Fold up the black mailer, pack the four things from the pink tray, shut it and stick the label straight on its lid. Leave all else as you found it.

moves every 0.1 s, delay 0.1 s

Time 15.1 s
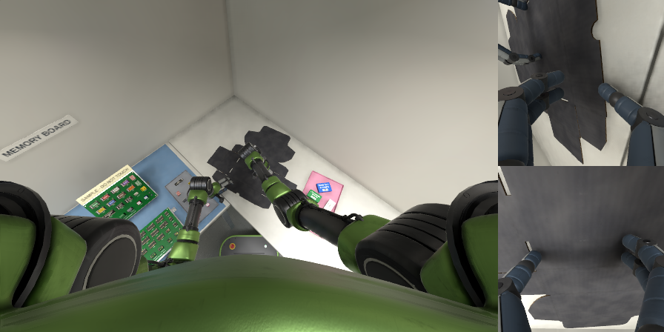C563 R525733360504598518409496542100t500441646i512558647m488558646e544648286 L478729335555569547448573455042t500531645i512472647m488472647e452657233 E500563

L504476506
L507471511t500497500
L510470516
L514471523
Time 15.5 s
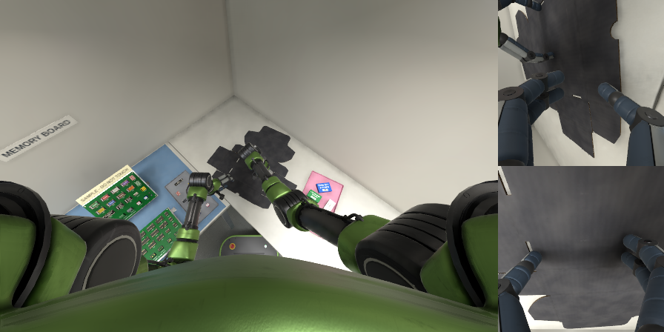C563 R525733360504598518409496542100t500441645i512559646m488558646e544648285 L479722337555568547448573455042t500530646i512472647m488472647e452657234 E500563

Rt500499500 L517475530
Rt500499501 L520482535
L522490538
L523501538
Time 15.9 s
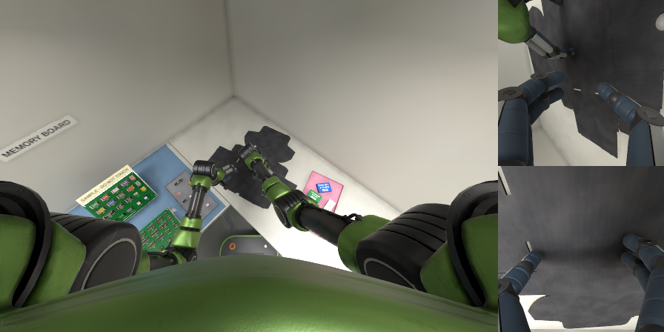C563 R525733360504598518409496542100t500441645i512558646m488558646e544648285 L485713348555568548448573456041t500529646i512472647m488472647e452658242 E500563

L521509535
L514510524
hold
hold
